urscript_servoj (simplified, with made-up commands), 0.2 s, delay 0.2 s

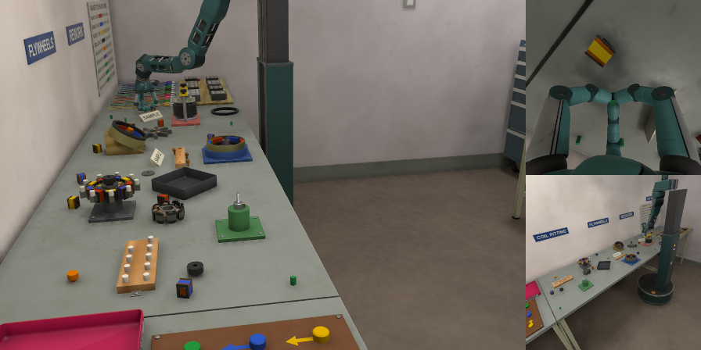R joints 39 24 66 -25 -58 -139, 439 -338 798, 0 0 -100, -31 95 0, 6, tips 0 -12 135, 9 5 135, -10 6 135. Torso joints 727. Base. Camera 301 2089 1321, -16 -93 -34, -98 18 -2
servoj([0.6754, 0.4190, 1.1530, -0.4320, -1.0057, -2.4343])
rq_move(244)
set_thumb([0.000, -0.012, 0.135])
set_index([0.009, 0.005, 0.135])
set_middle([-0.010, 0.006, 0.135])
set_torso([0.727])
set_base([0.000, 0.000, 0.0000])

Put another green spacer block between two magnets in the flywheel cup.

servoj([0.4857, 0.4627, 1.2518, -0.5662, -1.3130, -2.1673])
rq_move(255)
set_thumb([0.000, -0.004, 0.130])
set_index([-0.003, -0.001, 0.126])
set_middle([0.001, -0.001, 0.127])
set_base([0.000, 0.000, 0.0003])
